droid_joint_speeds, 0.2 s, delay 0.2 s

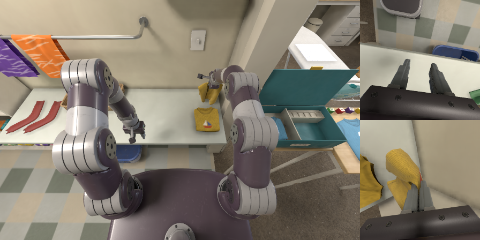R joints 1 52 23 55 3 12 86, 715 -195 214, 61 0 -79, 79 0 61, 7. L joints 7 24 34 110 0 11 -8, 369 226 154, 1 0 -100, 1 100 0, 43. Torso joints 814. Base. Head 0 57. Camera 13 0 876, 54 0 -84, 0 -100 0

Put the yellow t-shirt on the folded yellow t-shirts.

[-0.01, -0.52, 0.92, -0.16, 0.57, -0.33, -0.56, 0.95, 0.00, 0.00, 0.00, 0.00, 0.00, 0.00, 0.00, 0.55, 0.000, 0.000, 0.000, 0.00, 0.00, 0.00]
